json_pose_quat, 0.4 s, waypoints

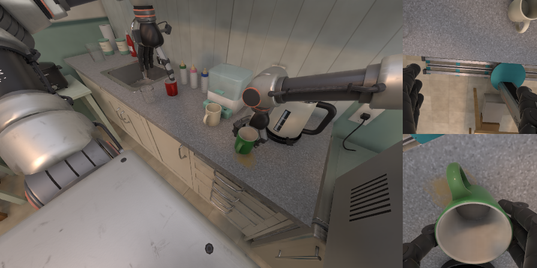R 510 128 85, 0 0 -100, 26 97 0, 71, tips 0 -40 145, 23 46 147, 0 48 146, -23 39 146. L 417 512 285, 0 0 -100, 0 -100 0, 126, tips 0 76 145, 23 -74 147, 0 -74 147, -23 -74 147. Base. Camera 112 50 498, 53 43 -74, 63 -78 0
{"right": {"position": [0.510, 0.128, 0.085], "rotation": [0.000, -0.131, -0.991, 0.002], "gripper": 0.071, "thumb": [0.000, -0.040, 0.145], "index": [0.023, 0.046, 0.147], "middle": [0.000, 0.048, 0.146], "ring": [-0.023, 0.039, 0.146]}, "left": {"position": [0.417, 0.512, 0.285], "rotation": [0.000, -1.000, 0.000, 0.000], "gripper": 0.126, "thumb": [0.000, 0.076, 0.145], "index": [0.023, -0.074, 0.147], "middle": [0.000, -0.074, 0.147], "ring": [-0.023, -0.074, 0.147]}, "base": [0.000, 0.000, 0.000]}

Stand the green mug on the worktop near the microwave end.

{"right": {"position": [0.510, 0.128, 0.070], "rotation": [0.000, -0.131, -0.991, 0.001], "gripper": 0.056, "thumb": [0.000, -0.016, 0.140], "index": [0.023, 0.031, 0.146], "middle": [0.000, 0.029, 0.145], "ring": [-0.023, 0.030, 0.145]}}
